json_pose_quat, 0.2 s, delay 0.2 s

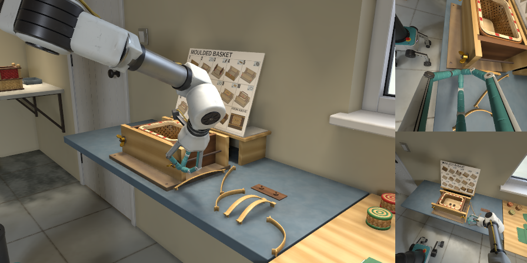R 444 -525 86, 28 57 -77, 86 -50 -6, 0, tips 0 -7 199, 5 2 200, -5 2 200. Base. Camera -231 -1215 483, 70 65 -28, 68 -73 0
{"arm": {"position": [0.444, -0.525, 0.086], "rotation": [0.191, -0.821, -0.459, -0.281], "gripper": 0.000, "thumb": [0.000, -0.007, 0.199], "index": [0.005, 0.002, 0.200], "middle": [-0.005, 0.002, 0.200]}, "base": [0.000, 0.000, 0.000]}

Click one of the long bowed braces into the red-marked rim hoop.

{"arm": {"position": [0.441, -0.514, 0.046], "rotation": [0.195, -0.795, -0.479, -0.316], "thumb": [0.000, -0.002, 0.198], "index": [-0.002, -0.002, 0.197], "middle": [0.002, -0.002, 0.197]}}
